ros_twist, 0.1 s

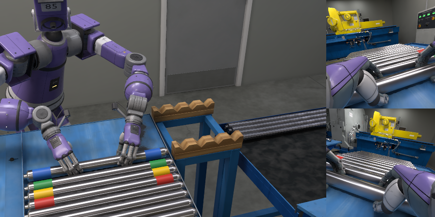R 533 -302 956, 40 26 -88, 80 -56 20, 38, tips 15 22 123, 21 76 125, 3 73 125, -13 71 122. L 618 -178 958, -12 -49 -86, -81 55 -20, 42, tips 14 -19 124, 21 -77 126, 3 -75 126, -12 -74 122. Base. Camera 1424 -1000 1843, -52 69 -50, 80 61 2

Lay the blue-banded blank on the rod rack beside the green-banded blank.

right_twist: {linear: {x: 0.000, y: 0.000, z: 0.000}, angular: {x: 0.00, y: 0.00, z: 0.00}}
right_gripper: {position: 0.053}
right_thumb: {thumb_x: 0.000, thumb_y: 0.000, thumb_z: 0.000}
right_index: {index_x: 0.000, index_y: 0.000, index_z: 0.000}
right_middle: {middle_x: 0.001, middle_y: 0.015, middle_z: -0.003}
right_ring: {ring_x: 0.000, ring_y: 0.000, ring_z: 0.000}
left_twist: {linear: {x: 0.000, y: 0.000, z: 0.000}, angular: {x: 0.00, y: 0.00, z: 0.00}}
left_gripper: {position: 0.052}
left_thumb: {thumb_x: 0.000, thumb_y: 0.000, thumb_z: 0.000}
left_index: {index_x: -0.009, index_y: 0.019, index_z: 0.002}
left_middle: {middle_x: 0.000, middle_y: 0.000, middle_z: 0.000}
left_ring: {ring_x: 0.000, ring_y: 0.000, ring_z: 0.000}
cmd_vel: {linear: {x: 0.000, y: 0.000}, angular: {z: 0.00}}
